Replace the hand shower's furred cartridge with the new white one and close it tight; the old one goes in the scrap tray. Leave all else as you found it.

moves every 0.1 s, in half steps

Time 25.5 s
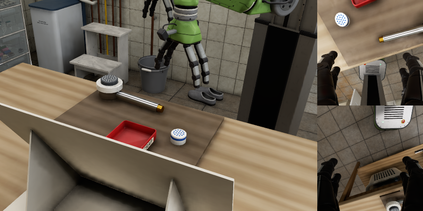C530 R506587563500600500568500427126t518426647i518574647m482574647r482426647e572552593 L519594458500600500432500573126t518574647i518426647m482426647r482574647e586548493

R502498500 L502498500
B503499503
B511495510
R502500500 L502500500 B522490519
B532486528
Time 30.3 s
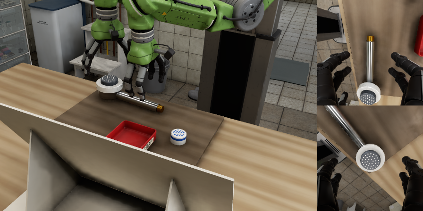C530 R466604484500600500408500462126t518428647i518571647m482571647r482429647e511566542 L496609463508599513449516415081t518548647i518452647m482452647r482548647e561558485

R504528500500520500500t500511500i500489500m500489500r500511500 L508536506t500489500i500511500m500511500r500489500
R504542500500520500500t500509499i500489499m500490499r500510499 L508546506t500492500i500512500m500512500r500488500
R502546500498520502500t500506500i500489500m500490500r500510500 L506550508t500492500i500512500m500512500r500488500
R502542500498520502500t500505500i500489500m500489500r500511500 L506546508t500489500i500512500m500512500r500488500
R504528502t500506500i500488500m500488500r500512500 L504532506t500487500i500513500m500513500r500487500
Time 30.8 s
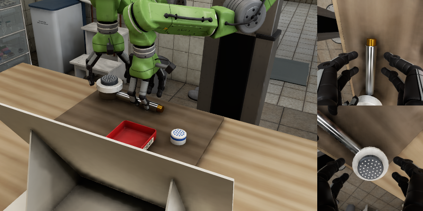C530 R466614483500600500402500479094t518443647i518553647m482554647r482446647e512570543 L497620465508599514450516415047t518533647i518469647m482469647r482531647e563560486

R504516502500504500500t500507500i500489500m500489500r500511500 L504518504t500487500i500513500m500513500r500487500
Rt500508500i500489500m500489500r500511500 L502506502t500486500i500513500m500513500r500487500
Rt500508500i500501500m500495500r500505500 Lt500495498i500506498m500506498r500494498
Rt500508500i500502500m500501500r500505500 Lt500488495i500517493m500517493r500483493
R504500502500492500500t500509500m500501500r500499500 Lt500480490i500529485m500529485r500471485
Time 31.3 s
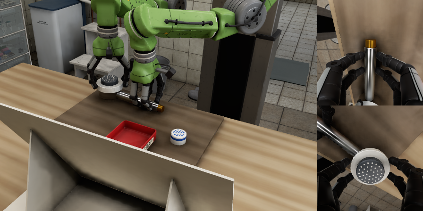C530 R466617484500600500402500481075t518455647i518546647m482544647r482457647e513570544 L497623465508599514450516415020t518518646i518482646m482482646r482518646e564560487

R502498500500450500500t500504500i500499500m500499500r500501500 Lt500475488i500534481m500534481r500465481
R502498500500404500500t500503500i500487499m500486499r500512499 Li500534481m500534481r500465480
R502498500500380500500t500514498i500470495m500470494r500528494 Lt500476488r500465480
R502498502500376500500t500525495i500458489m500457488r500542488
R502498502500376500500t500526494r500542487
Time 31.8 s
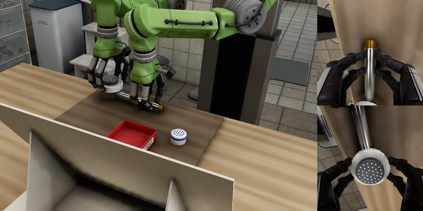C530 R466617483500600500444500417068t519458647i518542646m482541646r482459647e513569544 L497623465508599514450516415017t518517646i518484645m482484645r482517646e564560487

R504498502500376502500i500462490
R504498502500376502500t499524495i500463491m500462490r500541488
R504498500500376500500t499523495i500464491m500463490r500539489
R502498500500376500500t499522496i500465492m500464491r500538490
R502498500500376500500t499521496i500466492r500537490
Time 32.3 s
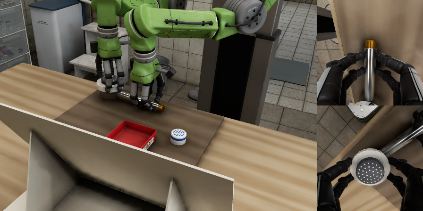C530 R466617483500600500550500413067t519459646i518542646m482541646r482459646e513567544 L497623465508599514450516415017t518517646i518484645m482484645r482517646e564560487

R502498502500376500500m500465491
R504498502500376500500
R502498502500376500500
R502498502500374500500
R502498502500374500500
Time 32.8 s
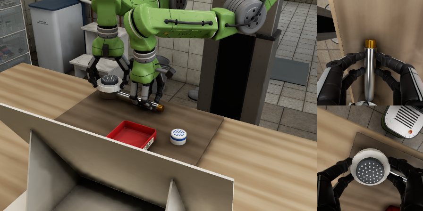C530 R466617483500600500600500508067t519459646i518542646m482541646r482459646e513565544 L497623465508599514450516415017t518517646i518484645m482484645r482517646e564560487

R502498502500376500500
R502498502500376500500
R502498502500376500500
R502498502500376500500
R502498502500376500500
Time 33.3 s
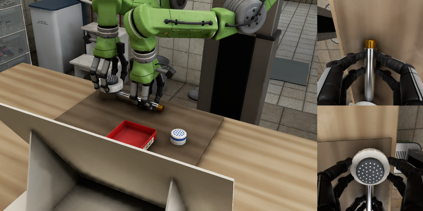C530 R466616483500600500537500593067t519459646i518542646m482541646r482459646e513562545 L497623465508599514450516415017t518517646i518484645m482484645r482517646e563560487

R502498502500376502500
R502498500500376502500
R502498500502376500500e498478498 Le498500500
R502498500502384500500
R502498502500426500500
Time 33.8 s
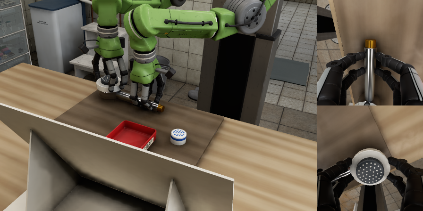C530 R466616483500600500434500575067t519459646i518542646m482541646r482459646e514557545 L497623465508599514450516415017t518517646i518484645m482484645r482517646e563560487

R502498502500470500500
hold
hold
R502498502500502502500t499516498i501474496m501473495r501528494
Rt500505499i500491499m500491499r500510499
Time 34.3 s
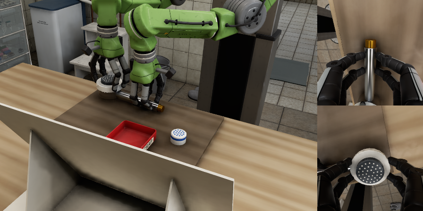C530 R466616483500600499424501566068t519458646i518542646m482541646r482459646e514557545 L497623465508599514450516415017t518517646i518484645m482484645r482517646e564560487

Rt500499500i500501500m500501500r500499500
Rt500499500i500501500m500501500r500499500
Rt500499500i500502500m500502500r500499500
R502498500500510500500t500499500i500502500m500502500r500499500
R502498500500550500500t500495500i500505500m500506500r500495500
R502498500500594500500t500494500i500507500m500506500r500493500
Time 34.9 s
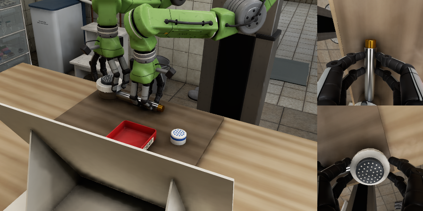C530 R466616484500600499435500576076t519454646i518546646m482545646r482455646e514557545 L497623465508599514450516415017t518517646i518484645m482484645r482517646e564560487

R504498500500618500500i500504500
R504500500500622500500t499499500m500502500r500498500
R504500502500622500500
R502498502500624500500
R502498500500624500500
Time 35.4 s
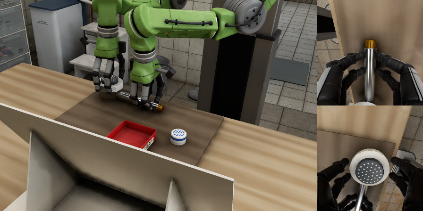C530 R466616484500600499537501593083t518451646i518550646m482549646r482450646e514561545 L497623465508599514450516415017t518517646i518484645m482484645r482517646e564560487

R504498500500622500500
R502498500500622500500
R502498502500622500500
R502498502500622500500
R504500502500622500500
